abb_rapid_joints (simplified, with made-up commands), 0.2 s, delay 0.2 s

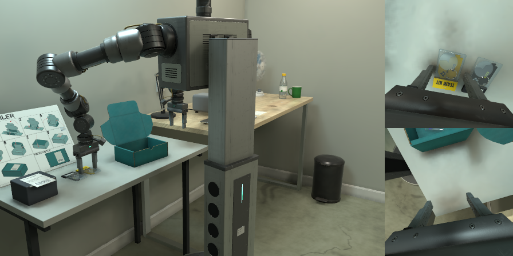R joints 83 17 -117 116 -66 -18 90, 388 -139 131, 0 0 -100, 99 10 0, 82. L joints 70 50 -121 98 -44 -19 -29, 396 383 15, 0 -1 -100, -30 95 -1, 72. Torso joints 885. Base. Camera -986 1016 568, 71 -66 -25, -68 -74 0
T_ROB_R: MoveAbsJ [83.0,17.5,-116.8,115.9,-66.5,-18.4,90.3], v10, fine, tool0;
T_ROB_R: g_MoveTo 81.7;
T_ROB_L: MoveAbsJ [69.6,50.0,-121.0,98.0,-44.4,-18.5,-28.9], v10, fine, tool0;
T_ROB_L: g_MoveTo 72.1;
Set_torso [884.5];
Set_base [0.0,0.0,0.0];

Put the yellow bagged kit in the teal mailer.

T_ROB_L: MoveAbsJ [69.6,50.0,-120.9,98.1,-44.4,-18.6,-28.8], v10, fine, tool0;
T_ROB_L: g_MoveTo 53.1;
Set_base [0.1,0.0,0.0];
